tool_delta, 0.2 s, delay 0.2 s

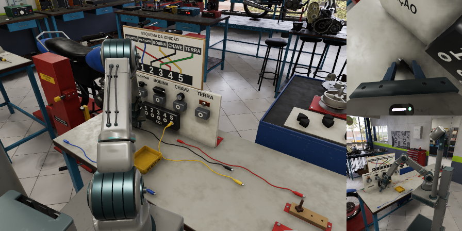R -208 699 1007, -10 88 46, 98 0 21, 42. Base. Camera 714, -1 54 84, 100 1 0

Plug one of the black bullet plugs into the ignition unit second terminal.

R499500502499500500460 B500500500
